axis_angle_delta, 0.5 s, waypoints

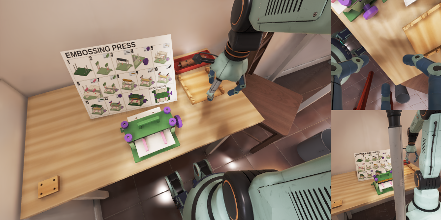R 266 -97 230, 0 0 -100, 43 -90 0, 68, tips 0 -42 146, 37 21 146, -36 21 146. Base. Head -22 60. Camera 39 185 642, 46 -19 -87, -37 -93 0

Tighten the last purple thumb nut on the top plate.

done
